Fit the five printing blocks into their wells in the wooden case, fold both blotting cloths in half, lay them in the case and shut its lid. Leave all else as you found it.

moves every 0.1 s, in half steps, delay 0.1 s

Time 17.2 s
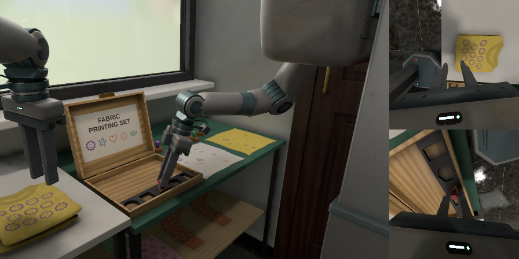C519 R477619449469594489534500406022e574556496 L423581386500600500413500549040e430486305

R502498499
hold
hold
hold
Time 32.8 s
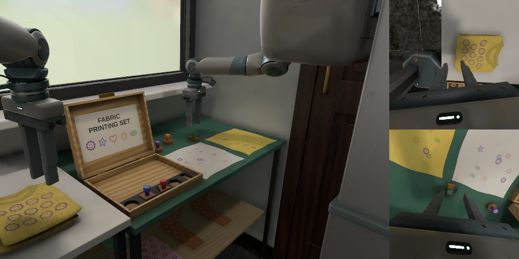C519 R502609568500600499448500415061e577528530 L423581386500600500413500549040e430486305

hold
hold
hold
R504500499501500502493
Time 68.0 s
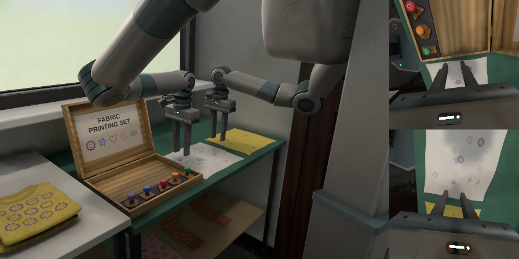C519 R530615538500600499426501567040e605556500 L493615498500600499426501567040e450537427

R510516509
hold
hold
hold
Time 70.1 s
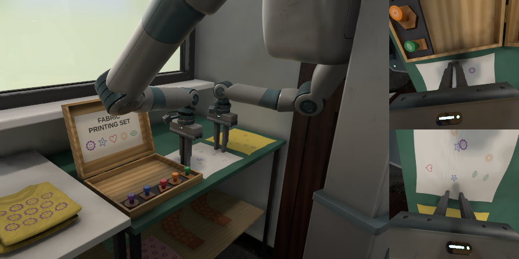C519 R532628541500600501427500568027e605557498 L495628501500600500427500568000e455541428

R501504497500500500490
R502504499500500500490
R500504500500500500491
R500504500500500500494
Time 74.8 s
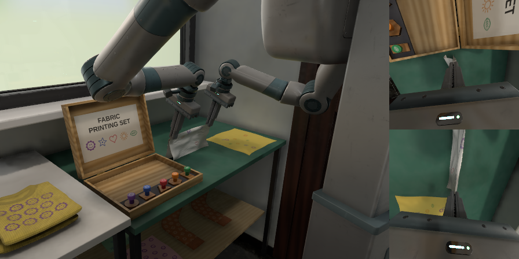C519 R521607551473594523430465562003e614558498 L484607509473594523430465562002e449535428

R565582441507500506500 L567584440507500506500
R562572444507500506500 L562572444507500506500
R556566446507500506500 L557566448504500505500
R551556455505500507500 L551556455504500505500
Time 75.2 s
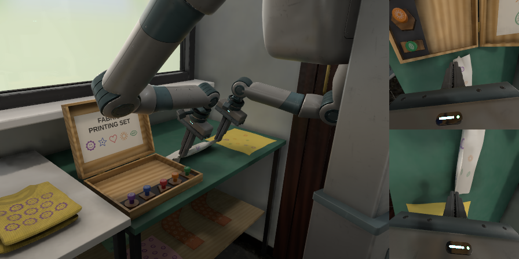C519 R531620542470592526431460561003e627564487 L494620500470592526431460561002e455543424

R540544463504500505500 L542544465504500505500
R526528477 L527528475
L514514486
hold
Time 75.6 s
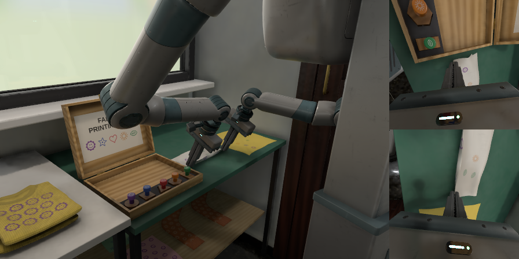C519 R536626538468591528432458560003e634566481 L499625496468591527432458560002e459548421

R501500497
hold
hold
hold
hold
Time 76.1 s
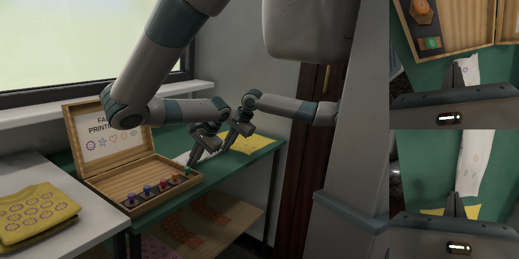C519 R536626537468591528432458560003e634566481 L499626496468591527432458560002e459548421

L497500499
hold
R499498498
L499498498
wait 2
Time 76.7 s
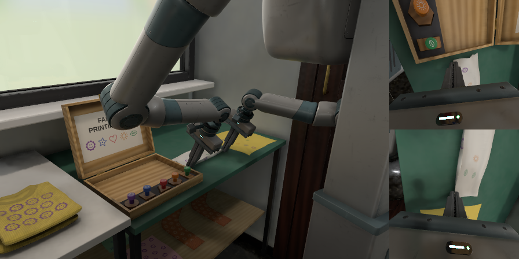C519 R536626537468591528432458560003e634566481 L499626496468591527432458560002e459548421

R500498500500500500520 L501498497500500500520
hold
hold
hold
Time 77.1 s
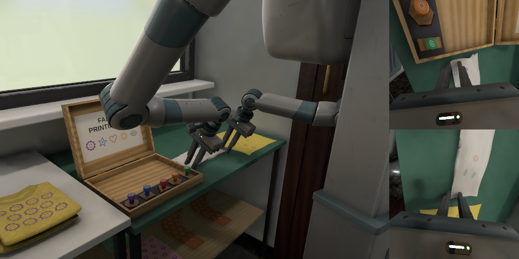C519 R536626538468591528432458560023e634566481 L499626496468591527432458560022e459548421

R503490497499500498500 L501490497499500498500
R506476493495500493500e495492519 L506476493495500493500
R514452492489500487500 L512452493489500487500
R521430494483500479500 L522430496483502479500
R537416512482502470500 L535416512483502472500
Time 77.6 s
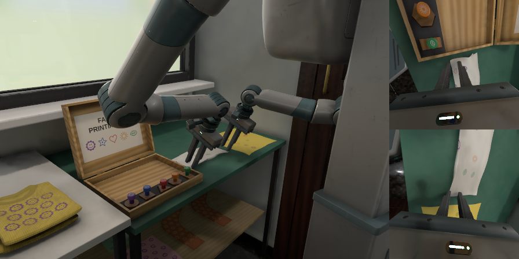C519 R537620537473593524430464562023e632564485 L501620495473593523430464562022e457546422

R551412538487502466500 L554412539487504466500e488464547
R564420567491504465500 L564420567492504467503
R573436590496504467500 L574438592497504469500
R575456606500504472505e493452582 L577458605500504472500
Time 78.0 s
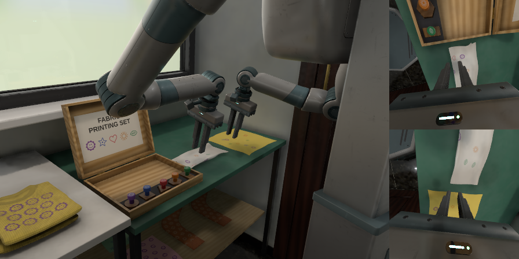C519 R546608545490598518426481565023e628559497 L509608503490598518426481565025e457541430

R575476613503502475500e503454574 L578476614504502477500
R572490616505502479500e507456568 L577488618505502479505
R572498616505502481500e506458560 L576498619506502483500
R570500617504502483505 L572500620506502483503
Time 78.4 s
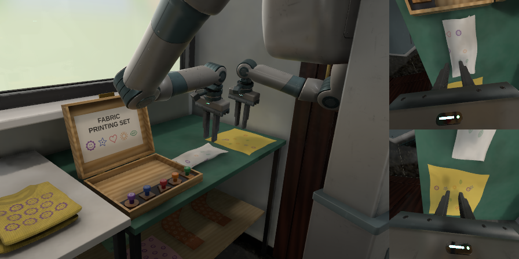C519 R557606563503598520425489565028e629552508 L521605522503598519425489566030e466539443

R571500618506502483500 L571502618506502483500
R570504617507502484504 L571506618506502483503
R570512615506502483500 L570512617508500482500
R566526605506502483503 L565528608507502484503
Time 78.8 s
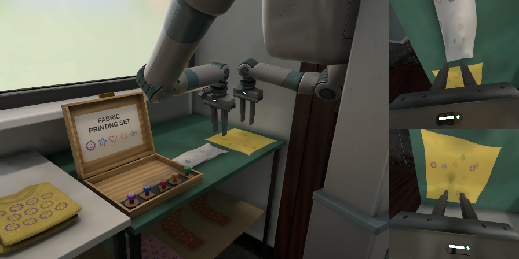C519 R568607582512597522425494566037e628545516 L533606541512597521425495566036e480537454

R560546590504504483500 L558548596507504484500
R550554569504504488500 L544556575504504488500
R537552546503504490500 L530556551503504490500
R523538526 L516540530
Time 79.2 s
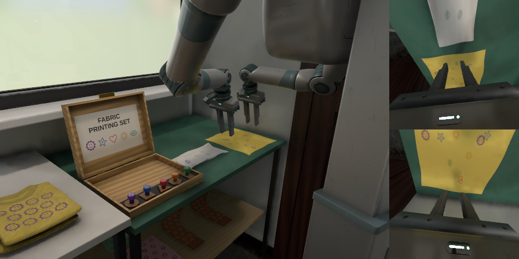C519 R577615595520595523426499568040e624542520 L541614555520595522426500568039e494534462

R511520511
hold
L499502498502500499500
hold
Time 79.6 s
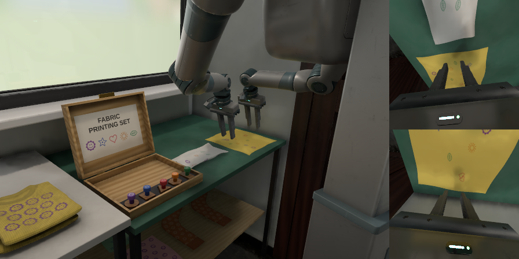C519 R579617597521595523427500568040e623542520 L542617557521595523427500568039e498534464

hold
hold
hold
L499496496
R499496496
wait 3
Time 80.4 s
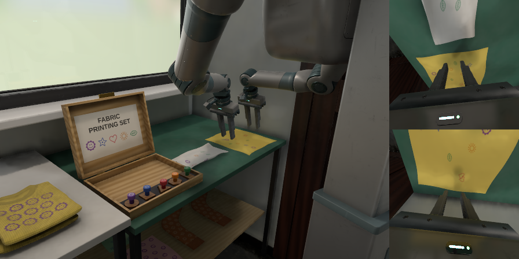C519 R579618597521595524427500568040e623542520 L542618557521595523427500568039e497534463

R502512499 L501510497
R503526501 L502524499
R505538502499500498500 L502538499
R505542502 L502542499
R504538500 L499540498
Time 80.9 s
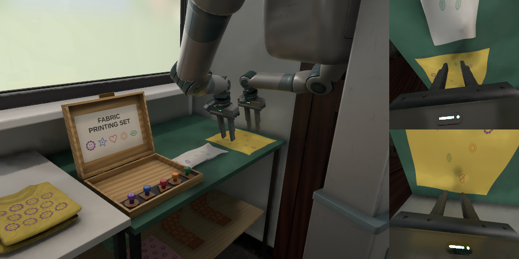C519 R579622597521595523427500568040e621542519 L542622557521595523427500568039e501534464

R502532499 L501534497
R501522497 L499522496
R499512496500500500491 L500512496502500499491
L501502497
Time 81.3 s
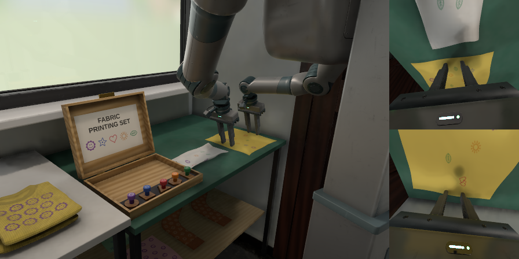C519 R579627598522595523427500568039e619543519 L542627557522595523427500568039e504534464

R500502496500500500490 L501502497500500500490
L499502498500500500490
R501504497500500500490 L499502498500500500490
L499502498500500500490
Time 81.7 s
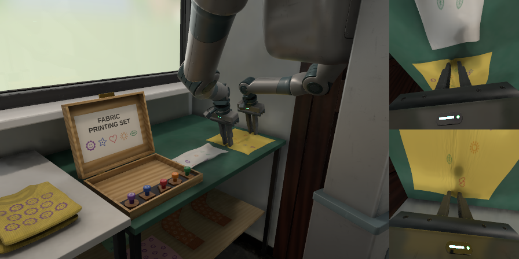C519 R579627598522595523426500568011e618543519 L542627557522595523427500568017e505534465

R500504496500500500495 L501502497500500500492
R500504496500500500495 L499502496500500500495
R503504497
L497502497500500500495
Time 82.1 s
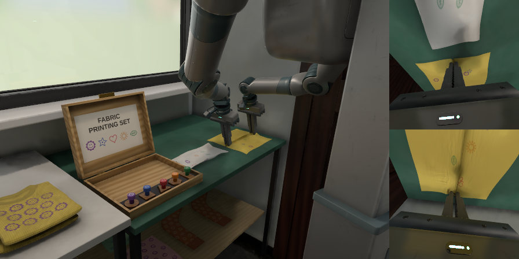C519 R579627598522595524426500568006e618543519 L543627557522595523427500568003e505534465

hold
hold
hold
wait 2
R502482499501500502500e511492506 L497482497501498504500
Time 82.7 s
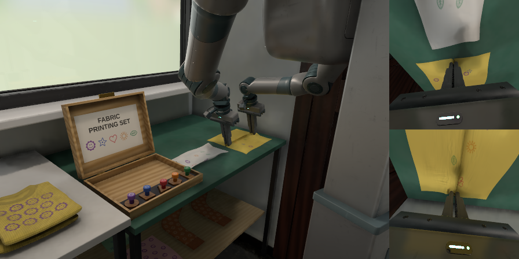C519 R579627598521595524426500568006e618543519 L543627557522595523427500568002e505534465

R500458500504498505500 L497458497505496507500
R492422501508498510490 L493420498509494512500
R483390500512496515500 L487388494512494515500e425492488
R470366494515498518500 L472368489515496518500
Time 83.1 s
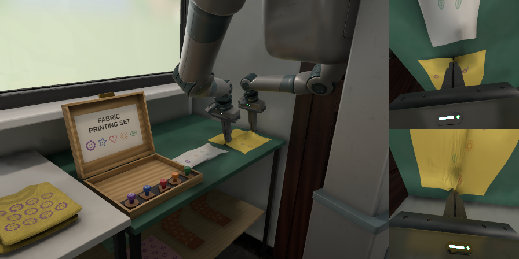C519 R578618598517595527426494567002e625542519 L542618558516595527425494566002e497535462

R458358486519498521500 L461360481518498519500
R447360480519500523500e539494500 L448360477519500521500
R441364474519500523500 L440364472519500523500
R425384456514500520500 L427384455514500520500
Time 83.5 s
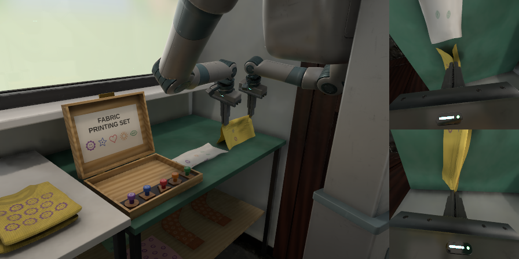C519 R571597596506593537427479565002e633542518 L535597555506593537426479564002e482532460

R412408437507498519500 L411410436509498518500
R398442417500496517500 L399444416501498515500
R391468405495496515500e447522484 L390470403496496512500
R388486397494496511500 L386486398494496511500
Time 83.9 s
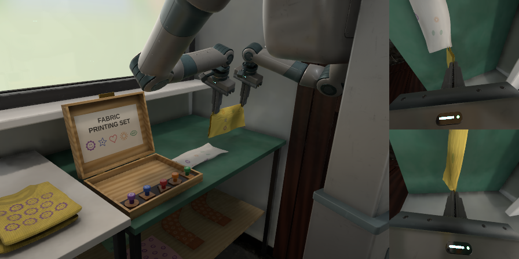C519 R556585585496592539428471563002e629544516 L520585544497591541428470563002e467531452

R388492397492496512500 L386494394494496511500e404494423
R390494397492496512500 L386498394494496511500e405490419
R389496395492494512500 L388498393493496509500
R387496396492494512500 L388498393493496509500
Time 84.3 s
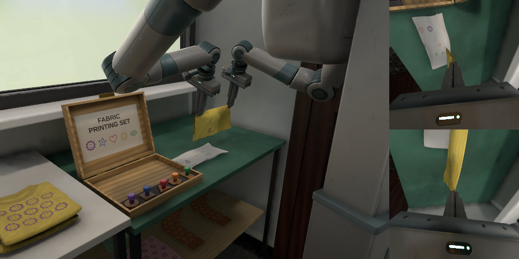C519 R539585569490593535429469563002e619549512 L503584528491592538429468562002e452530439

R387494396492494512500e421520468 L388496393493496509500
R387494396492496512500e421516466 L388496393493496509500
R389494395492496512500 L389496395493496509500
R390494397492496512500 L389496395493496509500
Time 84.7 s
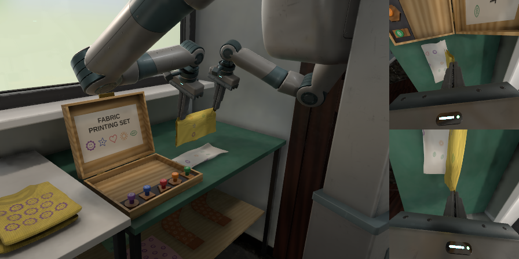C519 R521584553483594530429467563002e607552507 L485584511486593535429467562002e439527424

R390496397492494512500 L389496395493496509500
R390496397492494512500e420510458 L389496395493496509500
R390496397492494512500e421506457 L389496395493496509500
R392494396492496512500e421504455 L389496395494496511500
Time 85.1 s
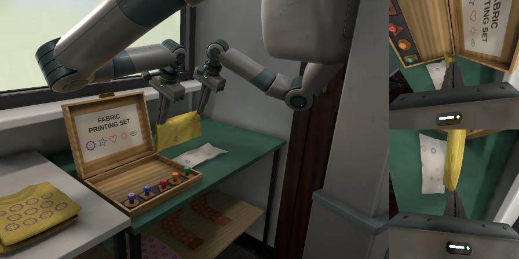C519 R503584537477594525429466562002e594554499 L467584495481593531429465561002e429522407

R392494398492496512500e421500451 L389494395494496511500
R392494398492496512500e422498448 L391494394494496511500
R390494399492494512500e422496448 L389494395493496509500
R388496404492494514500e422492448 L389496399493496509500
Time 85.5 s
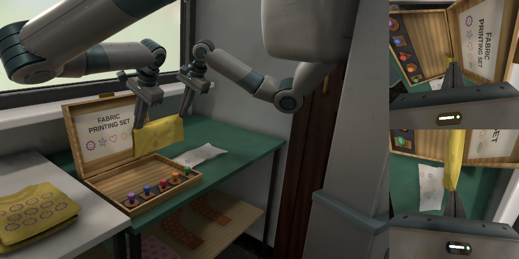C519 R485583521471593520430465562002e582554491 L450583479476593528430463561002e421513388

R385498411492494514500e421488451 L381500408495496510500
R375504437498496516500e422478459 L374504433501496513500
R374514461502496516500e426474468 L370514458503498514500
R395534483504498516500e446478476 L391534480507498512500
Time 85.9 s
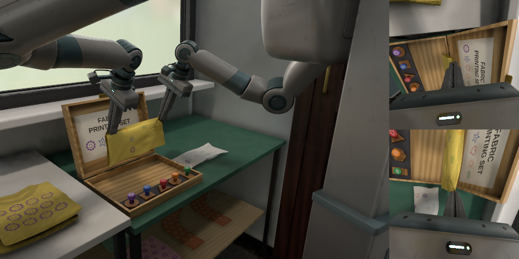C519 R466584509463592516431461561002e569551484 L430584467470592527431460560002e417505373

R429556493 L427556489505500509500
R481568484 L479566480
R526568468 L523568465
R560564451500500500500 L557562448498500501500
